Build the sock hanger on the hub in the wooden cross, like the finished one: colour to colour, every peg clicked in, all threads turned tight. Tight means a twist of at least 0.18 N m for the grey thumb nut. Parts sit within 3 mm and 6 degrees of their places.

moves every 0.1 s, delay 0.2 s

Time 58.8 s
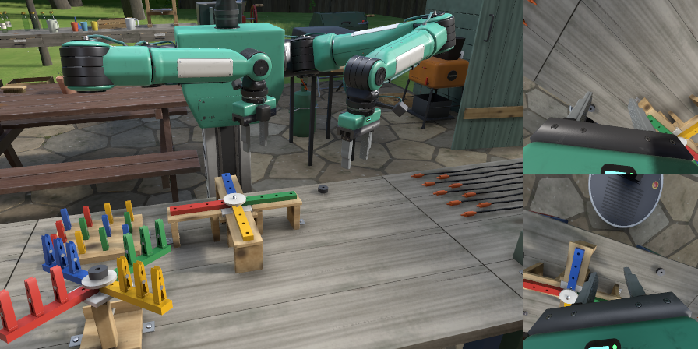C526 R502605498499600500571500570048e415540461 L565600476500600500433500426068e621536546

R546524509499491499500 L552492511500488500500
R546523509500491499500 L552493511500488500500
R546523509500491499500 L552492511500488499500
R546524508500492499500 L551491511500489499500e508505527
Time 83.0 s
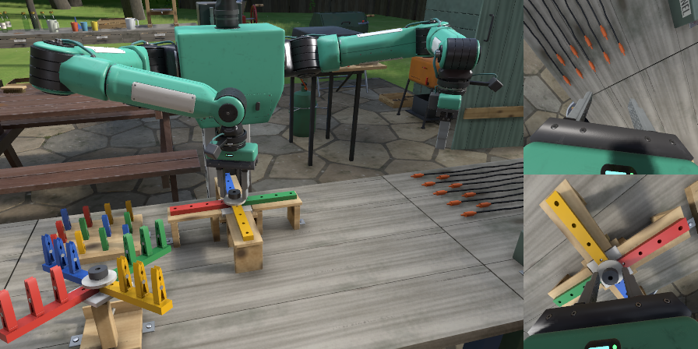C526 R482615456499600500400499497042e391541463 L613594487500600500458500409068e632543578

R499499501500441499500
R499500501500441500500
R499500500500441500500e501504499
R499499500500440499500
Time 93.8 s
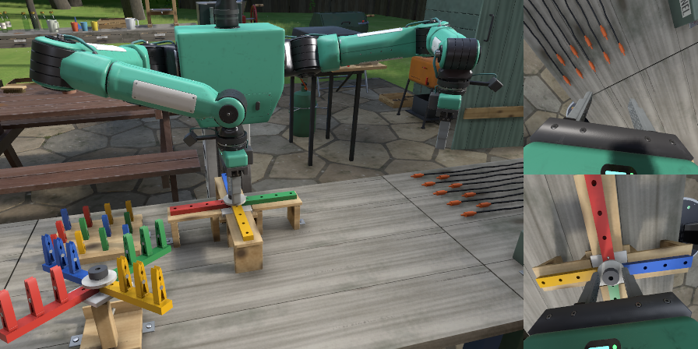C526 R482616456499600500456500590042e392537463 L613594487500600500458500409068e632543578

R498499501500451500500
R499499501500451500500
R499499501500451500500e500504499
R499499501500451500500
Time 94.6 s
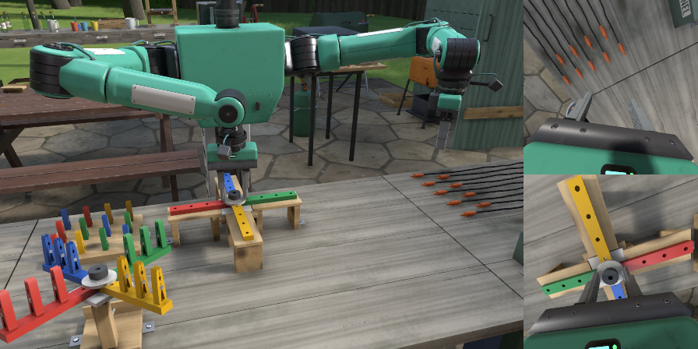C526 R482615456500600500404500473042e391542463 L613594487500600500458500409068e632543578

R499499500500490500468
hold
R498499501500504500500
R498499501500521500500
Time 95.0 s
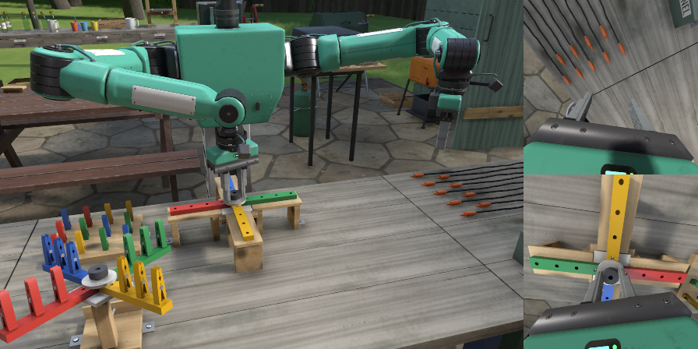C526 R482615456499600500413499450028e391542463 L613594487500600500458500409068e632543578

R499500501500539500500
R499500501500549500500e503496500
R498500501500551500500
R498500501500551500500
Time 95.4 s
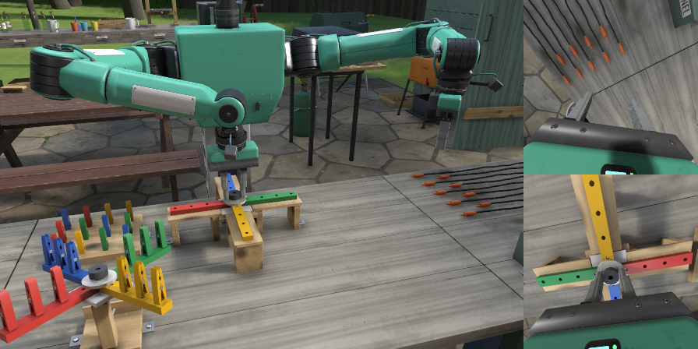C526 R482615456500600500400500496028e391541463 L613594487500600500458500409068e632543578

R497500500500547500500e504496500
R497500500500529501500
R497500501500512501500
hold
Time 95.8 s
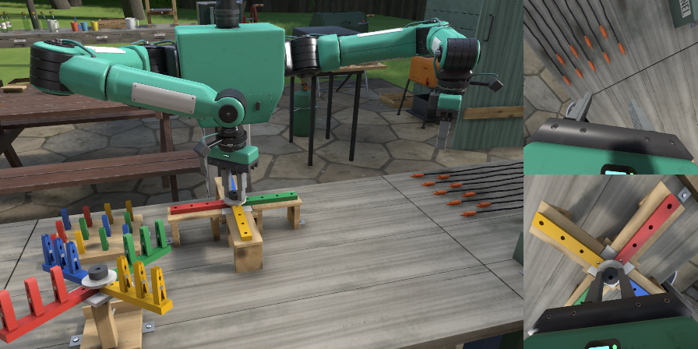C526 R482615456500600500416500554027e392539463 L613594487500600500458500409068e632543578

hold
R497500501500501500517
hold
hold
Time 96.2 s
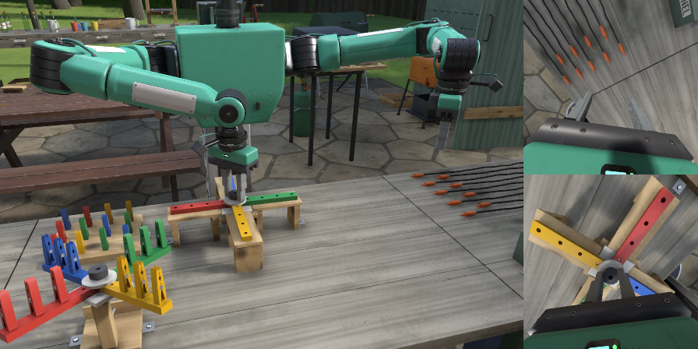C526 R482616456500600500417500556041e391539463 L613594487500600500458500409068e632543578

hold
hold
hold
hold
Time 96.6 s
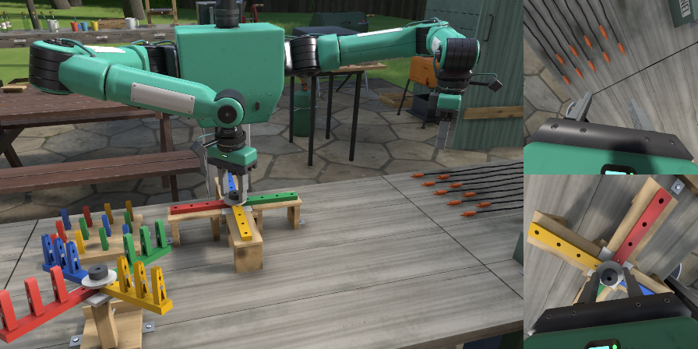C526 R482616456500600500418500557044e391539463 L613594487500600500458500409068e632543578

R497488500
R493479500499499500500
R481481500499494500500
R468490499500489500484
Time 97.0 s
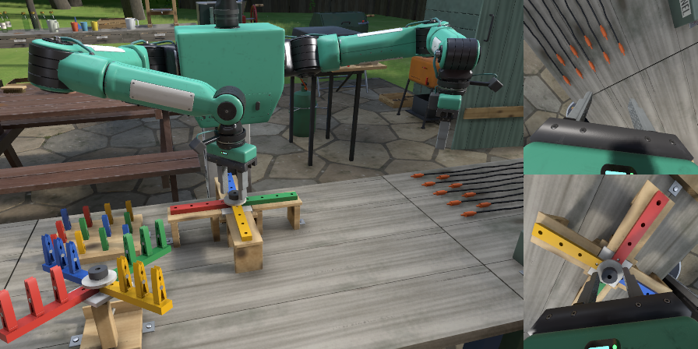C526 R480610456500600499417500555044e390537464 L613594487500600500458500409068e632543578

R457497498501483500500
R450501498500479500500
R448504498500478500500e456506520
R448506498500478500500e458508522
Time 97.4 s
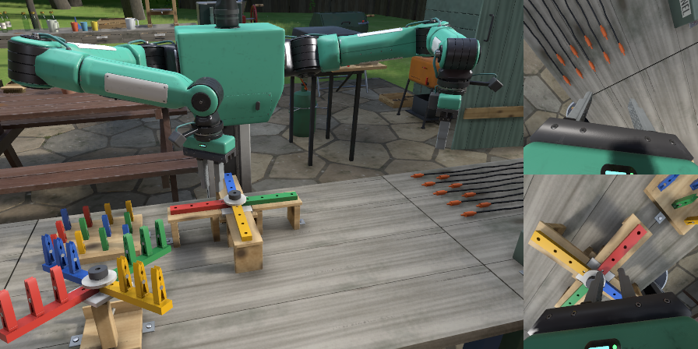C526 R464609455500600500406500535028e373538469 L613594486500600500458500409068e632543578

R449506499500478500500e459510524
R449506499500478500500e461510526
R448506498500478501500e462510528
R449506498500480501500e465510529 L499499501
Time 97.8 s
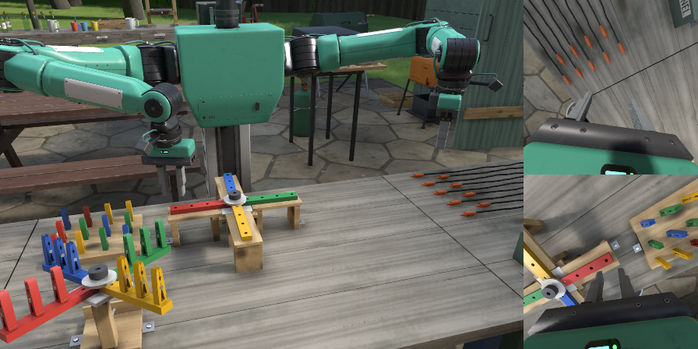C526 R441612453500600500400500502028e353542480 L613594487500600500458500409068e632543578

R453507498500484500500e470510528
R459508498499489500500
R473510499500494500500
R486512500500498501500
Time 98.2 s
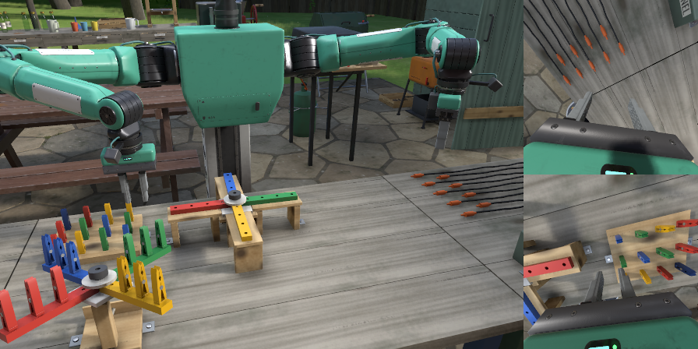C526 R419616451500600500403500477028e339546493 L613594487500600500458500409068e632543578

R495508500
hold
hold
hold
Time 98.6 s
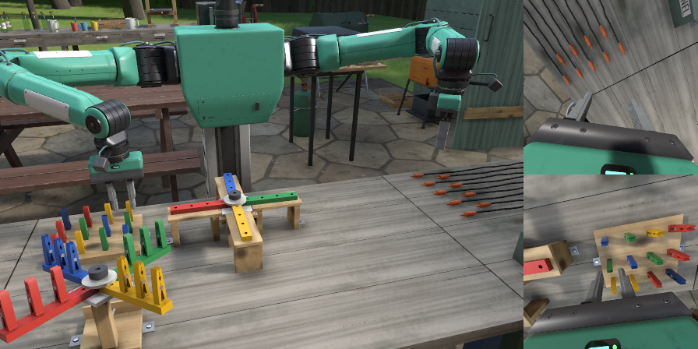C526 R417619451499600500403499476028e337548494 L613594486500600500458500409068e632543578

R500499501
hold
R501499501
hold
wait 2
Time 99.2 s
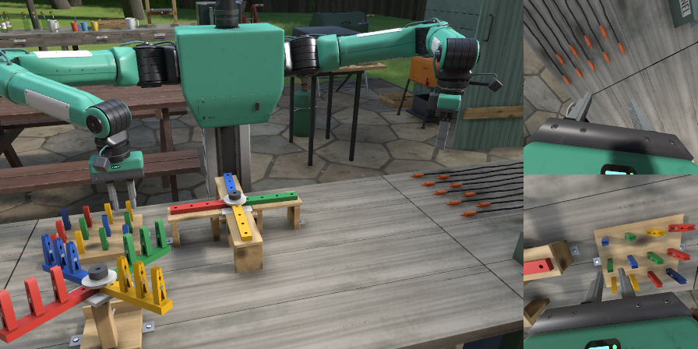C526 R418619451499600500403499476028e337548494 L613594487500600500458500409068e632543578

R501510500
R502519500500501499496
R501520500
R500515501500500500500
R499509501
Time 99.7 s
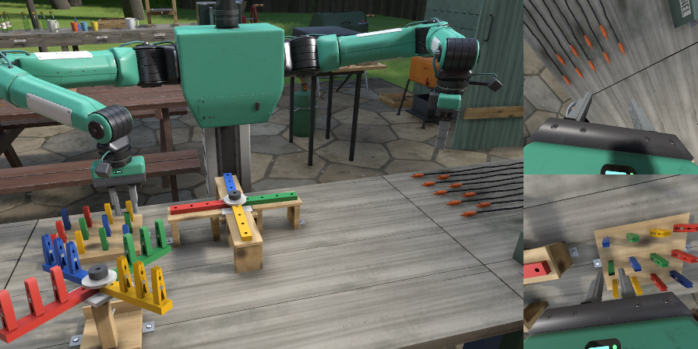C526 R418624451500600500403500477024e338550493 L613594487500600500458500409068e632543578

R499505501
R500502501
hold
hold
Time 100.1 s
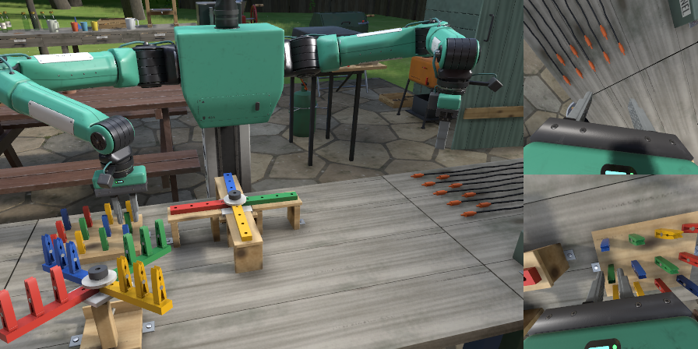C526 R418628451500600500403500477024e338551492 L613594487500600500458500409068e632543578

R499499501500500500476
hold
hold
hold
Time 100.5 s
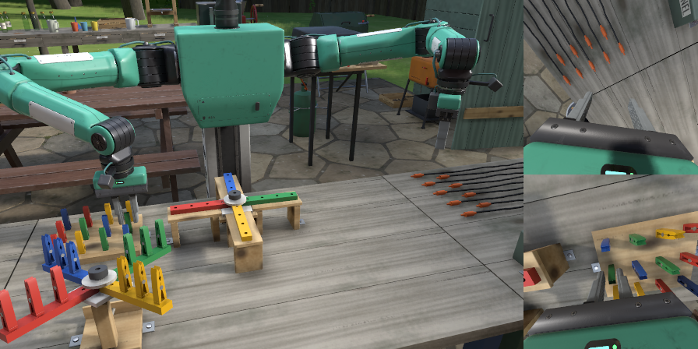C526 R418628451500600500403500477011e338551493 L613594487500600500458500409068e632543578

hold
hold
R503487501
R508474501500499500500e503489497
R521467503500493499500e512485489
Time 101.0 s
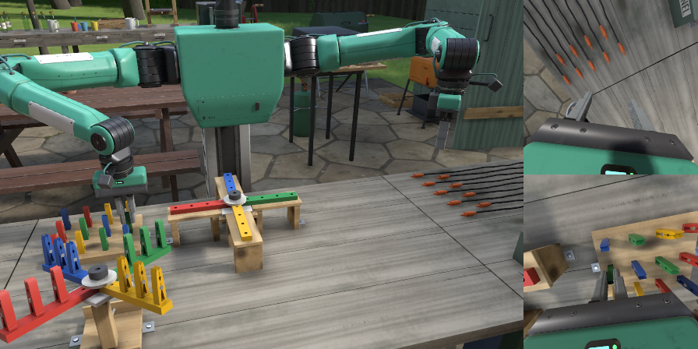C526 R419625451499600500403499477011e338551492 L612594486500600500458500409068e632543578

R532466504500487500500e520484481
R539467504500481500500e527483476
R542469505500477500500
R544473505500475500500
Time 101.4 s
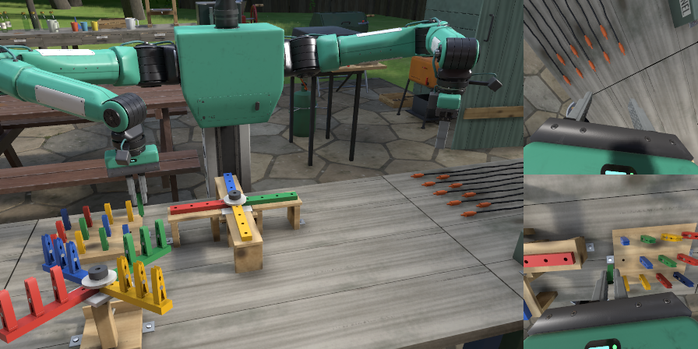C526 R431612452499600500409499460011e346544486 L613594487500600500458500409068e632543578

R545478506500474500500
R548483506500474499500
R550488506500475499500e544490475
R550491506500475499500e546491477
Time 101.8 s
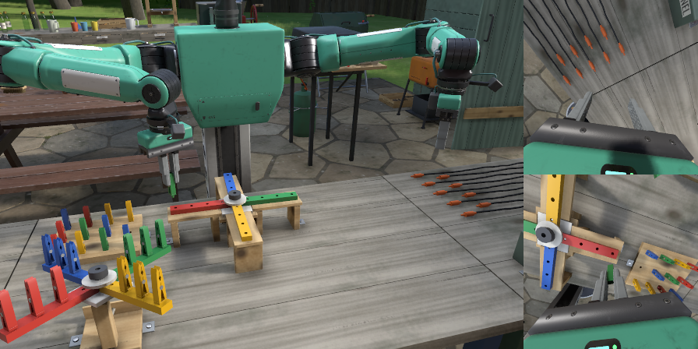C526 R451602455499600500431499428011e361538476 L613594487500600500458500409068e632543578

R551492506500475499500e547493479
R551493506500475500500
R550494506500475500500
R550496506500475499500
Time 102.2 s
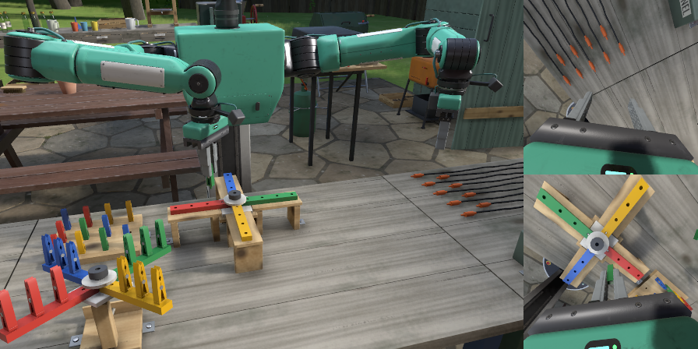C526 R477599458499600500468500405011e383534467 L613594487500600500458500409068e632543578

R550499506500475499500
R550499506500475499500
R550499507500477499500
R548499506499482499500e549502497
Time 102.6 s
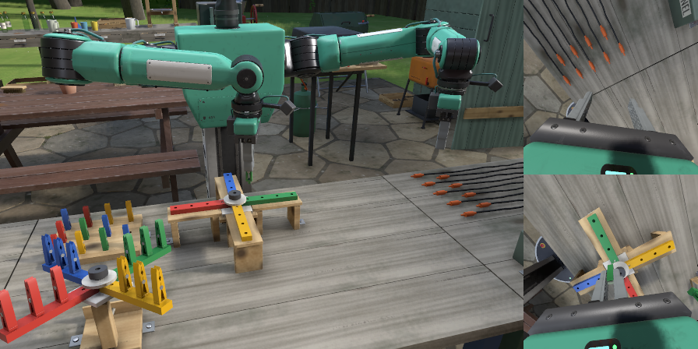C526 R499598461499600501505501400011e404536462 L613594487500600500458500409068e632543578

R542501505499487499500e544500500
R528505504e531504500
R515508503500498500500
R505506501
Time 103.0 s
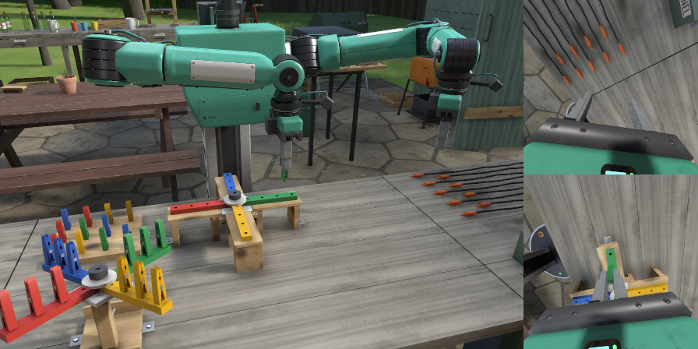C526 R515599463499600500521500402011e422536462 L613594487500600500458500409068e632543578

hold
hold
hold
hold
hold
